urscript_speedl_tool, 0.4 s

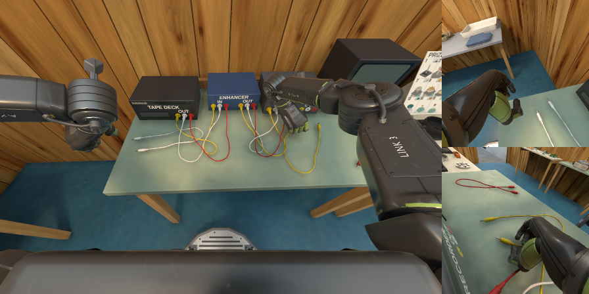R 327 489 463, 34 92 21, 52 0 -86, 7, tips 17 31 106, 18 63 108, 7 43 74, -10 40 66, -21 39 60. L -338 345 289, -7 92 39, 98 0 19, 7, tips 17 -31 106, 18 -63 108, 6 -44 74, -10 -40 66, -22 -39 60. Base. Head 0 54. Camera 1324, 0 81 59, 100 0 0

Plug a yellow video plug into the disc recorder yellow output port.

speedl(in_tool([-0.008, 0.006, 0.047, -0.01, 0.00, 0.02]), a=5) # right
rq_move(236) # right
set_thumb([0.000, 0.000, 0.000]) # right
set_index([0.000, 0.000, 0.000]) # right
set_middle([0.000, 0.000, 0.000]) # right
set_ring([0.000, 0.000, 0.000]) # right
set_little([0.000, 0.000, 0.000]) # right
speedl(in_tool([0.000, 0.001, 0.000, 0.00, 0.00, 0.00]), a=5) # left
rq_move(237) # left
set_thumb([0.000, 0.000, 0.000]) # left
set_index([0.000, 0.000, 0.000]) # left
set_middle([0.000, 0.000, 0.000]) # left
set_ring([0.000, 0.000, 0.000]) # left
set_little([0.000, 0.000, 0.000]) # left
set_base([0.000, 0.000, 0.000])
set_head([0.00, 0.00])
